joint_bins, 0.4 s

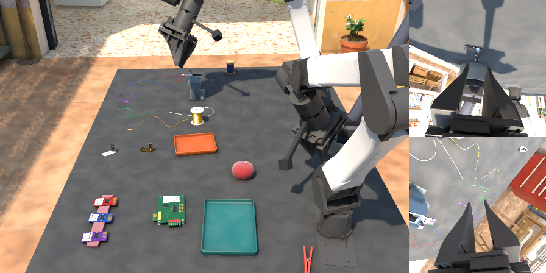R joints 2 19 83 53 67 32, 475 -193 951, 38 41 -83, 31 79 53, 22. L joints 63 -29 142 54 58 -64, 88 116 859, -39 -42 -82, 75 -66 -2, 28. Camera 203 1025 1455, 14 -84 -52, -99 -15 -3

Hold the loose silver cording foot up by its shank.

148 159 98 121 139 88 75 133 138 131 123 125 110 96
